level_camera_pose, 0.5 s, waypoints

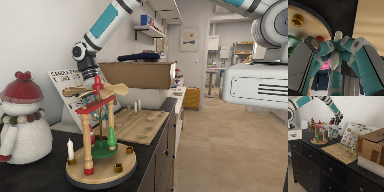R -155 224 643, 29 93 -23, 93 -22 29, 9, tips 0 -12 146, 12 -4 146, 7 10 146, -8 11 146, -12 -4 146. Base. Camera 1291, 0 22 98, 100 0 0
R461556411529593477593478529009t500500500i500500500m500500500r500500500l500500500 B500500500

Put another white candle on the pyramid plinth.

R453559389524594474597479514000t500512493i483507488m489486489r509485490l517506489
